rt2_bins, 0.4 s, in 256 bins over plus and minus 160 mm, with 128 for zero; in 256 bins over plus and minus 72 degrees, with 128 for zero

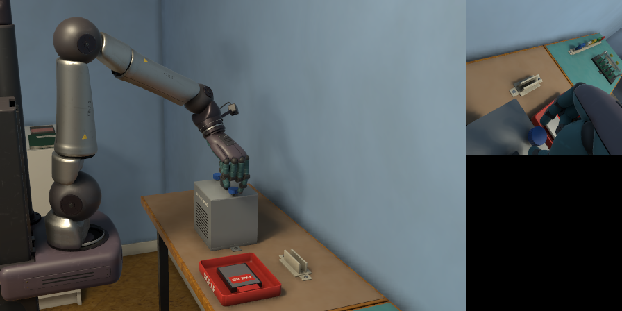R 447 -4 1008, 0 1 -100, 44 -90 -1, 19, tips 15 23 124, 15 70 126, 7 44 68, -10 41 60, -22 40 55. Camera -39 -1246 1493, 35 89 -29, 93 -36 1

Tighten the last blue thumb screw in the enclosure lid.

0 127 128 128 128 127 183 207 128 128 128 128 128 128 128 127 130 128 127 132 128 128 130
